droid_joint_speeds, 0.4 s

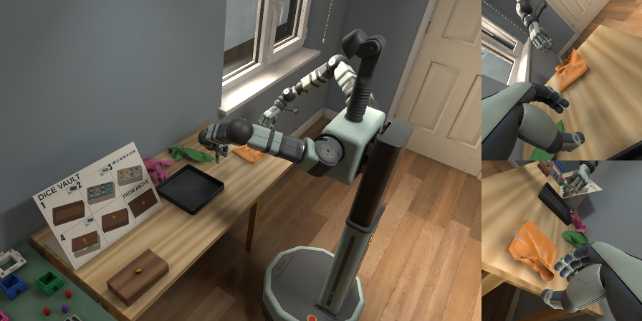R joints 116 40 14 89 -22 -31 -89, 520 -225 94, 5 19 -98, 35 92 19, 31, tips 13 17 104, 18 61 105, 3 61 105, -10 61 102. L joints 116 35 32 88 3 -37 -98, 527 159 127, 1 -8 -100, -14 99 -8, 40, tips 13 -13 104, 20 -65 105, 5 -66 105, -8 -34 56. Torso joints 734. Base. Camera -263 1276 1194, 41 -67 -62, -82 -57 8

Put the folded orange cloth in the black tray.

[0.00, 0.00, 0.00, 0.00, 0.00, 0.00, 0.00, 0.61, 0.000, 0.000, 0.000, 0.000, 0.000, 0.000, 0.000, 0.000, 0.000, 0.000, 0.000, 0.000, -0.17, -0.40, 0.15, -0.19, -0.06, -0.01, 0.08, 0.50, 0.000, 0.000, 0.000, 0.000, 0.000, 0.000, 0.000, 0.000, 0.000, 0.000, 0.000, 0.000, 0.000, 0.000, 0.000, 0.000]
